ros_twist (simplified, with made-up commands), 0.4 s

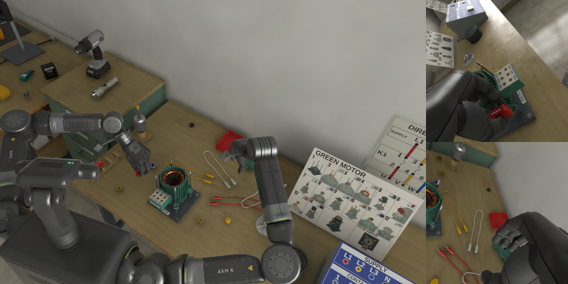R 470 -328 350, 0 0 -100, 82 57 0, 44, tips 15 17 124, 21 76 125, 4 76 125, -12 77 121, -28 79 109. L 416 37 196, -1 -1 -100, 23 97 -1, 8, tips 15 -36 124, 24 -58 125, 6 -60 125, -10 -43 56, -22 -42 51. Base. Camera -213 -424 1225, 64 18 -75, 32 -94 5

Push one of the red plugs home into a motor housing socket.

right_twist: {linear: {x: 0.000, y: 0.000, z: 0.000}, angular: {x: 0.00, y: 0.00, z: 0.00}}
right_gripper: {position: 0.045}
right_thumb: {thumb_x: 0.000, thumb_y: 0.000, thumb_z: 0.000}
right_index: {index_x: 0.000, index_y: 0.000, index_z: 0.000}
right_middle: {middle_x: 0.000, middle_y: 0.000, middle_z: 0.000}
right_ring: {ring_x: 0.000, ring_y: 0.000, ring_z: 0.000}
right_little: {little_x: 0.000, little_y: 0.000, little_z: 0.000}
left_twist: {linear: {x: -0.086, y: -0.179, z: 0.015}, angular: {x: -0.02, y: 0.00, z: 0.01}}
left_gripper: {position: 0.000}
left_thumb: {thumb_x: 0.000, thumb_y: 0.000, thumb_z: 0.000}
left_index: {index_x: 0.000, index_y: 0.000, index_z: 0.000}
left_middle: {middle_x: 0.000, middle_y: 0.000, middle_z: 0.000}
left_ring: {ring_x: 0.000, ring_y: 0.000, ring_z: 0.000}
left_little: {little_x: 0.000, little_y: 0.000, little_z: 0.000}
cmd_vel: {linear: {x: 0.000, y: 0.000}, angular: {z: 0.000}}
